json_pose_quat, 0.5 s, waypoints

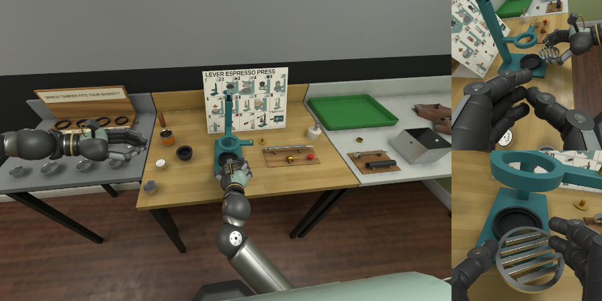R 550 -88 77, 91 -11 -41, -1 -97 23, 57, tips 0 -42 144, 23 33 146, 0 33 146, -23 49 147. L 546 206 240, 25 -88 -40, -95 -16 -26, 0, tips 0 7 144, 23 -3 146, 0 -7 147, -23 -2 146. Base. Camera 132 -7 642, 67 -9 -74, -13 -99 0
{"right": {"position": [0.550, -0.088, 0.077], "rotation": [0.099, 0.837, 0.056, 0.536], "gripper": 0.057, "thumb": [0.000, -0.042, 0.144], "index": [0.023, 0.033, 0.146], "middle": [0.000, 0.033, 0.146], "ring": [-0.023, 0.049, 0.147]}, "left": {"position": [0.546, 0.206, 0.240], "rotation": [0.264, 0.592, -0.592, 0.479], "gripper": 0.000, "thumb": [0.000, 0.007, 0.144], "index": [0.023, -0.003, 0.146], "middle": [0.000, -0.007, 0.147], "ring": [-0.023, -0.002, 0.146]}, "base": [0.000, 0.000, 0.000]}

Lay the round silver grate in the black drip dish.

{"right": {"position": [0.576, -0.080, 0.067], "rotation": [0.096, 0.838, 0.056, 0.534], "gripper": 0.042, "thumb": [0.000, -0.030, 0.143], "ring": [-0.023, 0.032, 0.146]}, "left": {"position": [0.545, 0.206, 0.240], "thumb": [0.000, 0.005, 0.143], "middle": [0.000, -0.004, 0.146]}}
